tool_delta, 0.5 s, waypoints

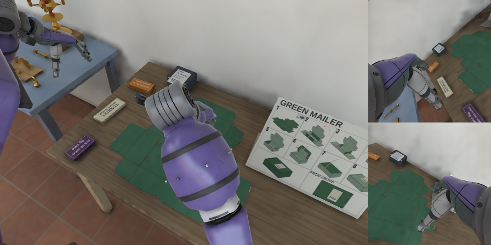R 47 475 357, 0 100 0, 61 0 79, 96, tips 15 -12 123, 21 106 124, 4 106 125, -13 107 122. L -332 455 596, 0 100 0, -61 0 -79, 96, tips 15 12 123, 21 -106 124, 4 -106 125, -13 -107 122. Base. Camera 788, 5 77 64, 100 -6 0

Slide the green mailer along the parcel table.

R499501501500500500500 L502499500500500500500 B571427556
